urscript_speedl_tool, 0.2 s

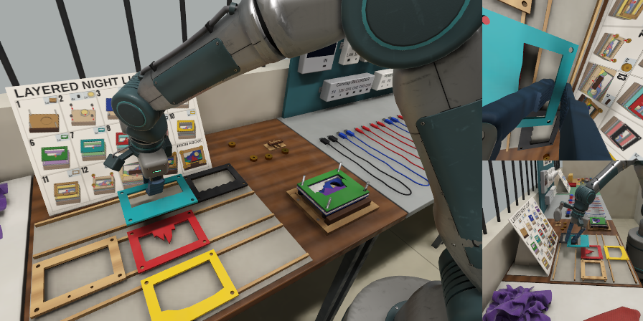R -193 424 486, -16 95 27, -47 -32 83, 16. Base. Camera 503, 3 59 81, 100 -5 0

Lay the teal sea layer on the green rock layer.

speedl(in_tool([-0.255, -0.070, -0.056, 0.00, 0.00, 0.00]), a=5)
rq_move(254)
set_base([0.000, 0.000, 0.00])
